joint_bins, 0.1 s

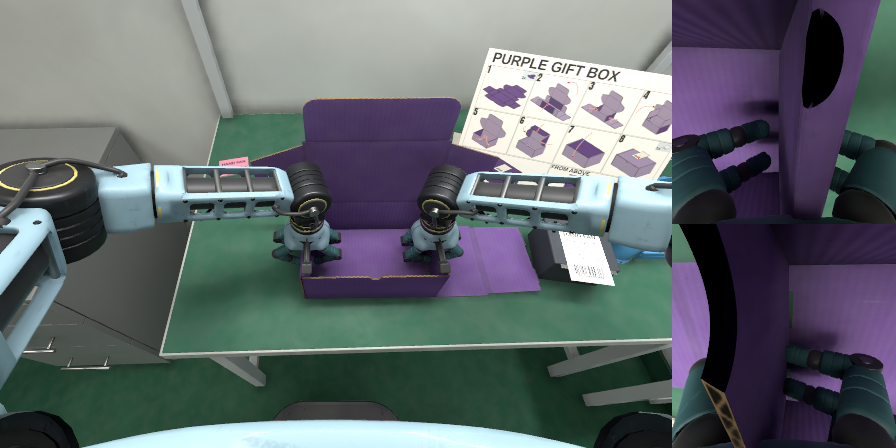R joints 73 40 -107 95 -111 71 150, 449 -201 13, 2 -14 -99, -4 99 -14, 0, tips 19 -7 109, 19 7 108, -19 6 107, -19 -9 106. L joints 72 20 -103 87 -108 74 164, 439 60 24, 0 7 -100, -3 100 7, 24, tips 19 20 109, 19 -20 109, -19 -20 109, -19 20 109. Torso joints 754. Base. Head 0 57. Camera 122 -1 641, 54 0 -84, 0 -100 0

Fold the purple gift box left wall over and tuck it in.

130 134 131 133 131 126 127 0 128 127 128 128 130 128 128 130 128 128 126 127 128 128 128 128 128 129 128 34 128 127 128 128 128 128 128 128 128 128 128 128 128 128 128 128 128 128
